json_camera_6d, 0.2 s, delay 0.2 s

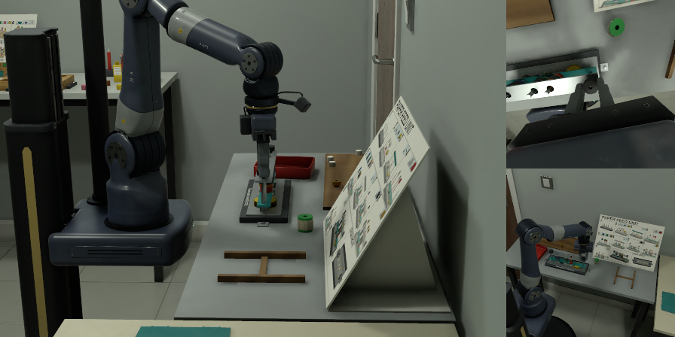R 21 1 1733, 2 96 26, 7 26 -96, 27. Base. Camera 570, -2 -96 -27
{"arm": {"position": [0.021, 0.001, 1.733], "rotation": [0.998, -0.041, 0.057, 0.065, 0.261, -0.963], "gripper": 0.027}, "base": [0.000, 0.000, 0.000]}

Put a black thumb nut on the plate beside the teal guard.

{"arm": {"position": [0.021, 0.003, 1.733], "rotation": [0.921, 0.082, -0.380, -0.388, 0.251, -0.887], "gripper": 0.000}, "base": [0.000, 0.000, 0.000]}
